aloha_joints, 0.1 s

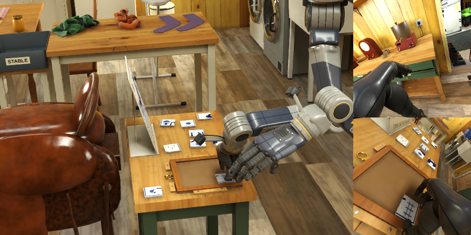R joints -60 30 59 78 -60 -103 101, 423 -186 22, 0 3 -100, -25 -97 -3, 36, tips 16 12 110, 15 81 110, 6 45 63, -11 43 57, -22 42 51. L joints 0 15 -1 120 6 -79 15, 512 150 235, 30 -26 -92, -95 -13 -28, 96, tips 15 12 123, 21 -106 124, 4 -106 125, -13 -107 122, -28 -104 102. Torso joints 689. Base. Camera 1104 1203 931, -33 -85 -42, -93 38 -4
[-0.009, 0.264, -0.020, 2.088, 0.112, -1.385, 0.263, 1.00, 0.015, 0.012, 0.123, 0.021, -0.106, 0.124, 0.004, -0.106, 0.125, -0.013, -0.107, 0.122, -0.028, -0.104, 0.102, -1.040, 0.516, 1.035, 1.369, -1.042, -1.795, 1.764, 0.37, 0.016, 0.012, 0.110, 0.015, 0.081, 0.110, 0.006, 0.045, 0.063, -0.011, 0.043, 0.057, -0.022, 0.042, 0.051, 0.689, 0.000, 0.000, 0.000]

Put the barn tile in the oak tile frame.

[-0.010, 0.263, -0.021, 2.089, 0.110, -1.385, 0.264, 1.00, 0.015, 0.012, 0.123, 0.021, -0.106, 0.124, 0.004, -0.106, 0.125, -0.013, -0.107, 0.122, -0.028, -0.104, 0.102, -1.006, 0.479, 1.045, 1.495, -1.041, -1.797, 1.679, 0.39, 0.015, 0.011, 0.113, 0.016, 0.082, 0.113, 0.006, 0.043, 0.070, -0.011, 0.041, 0.063, -0.021, 0.039, 0.055, 0.689, 0.000, 0.000, 0.000]
